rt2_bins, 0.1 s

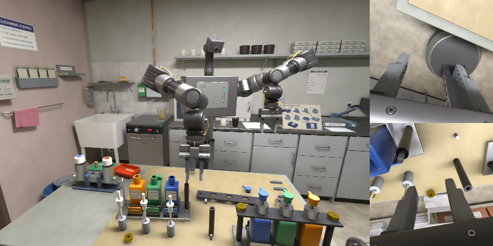R 670 -255 192, 24 -7 -97, 29 96 0, 38. L 398 236 262, 0 0 -100, -18 -98 0, 60. Base. Camera 1252 -407 553, -95 19 -25, 20 98 0

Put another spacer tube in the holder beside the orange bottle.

0 144 136 120 128 129 141 167 128 128 128 128 128 128 116 128 128 128
